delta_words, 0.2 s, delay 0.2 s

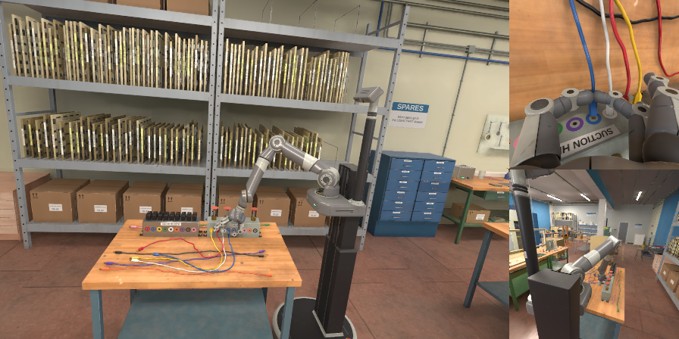R -101 869 1681, -36 92 -12, -93 -37 -6, 0, tips 0 -13 158, 30 94 177, 0 8 161, -30 95 176. Base. Camera 925, 2 24 97, 100 -8 0

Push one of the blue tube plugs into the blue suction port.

R left 1 up 5 away 13 tipaway 4 ccw 2 tipleft 1t500515490i500500500m500475482r500500500 B500500500
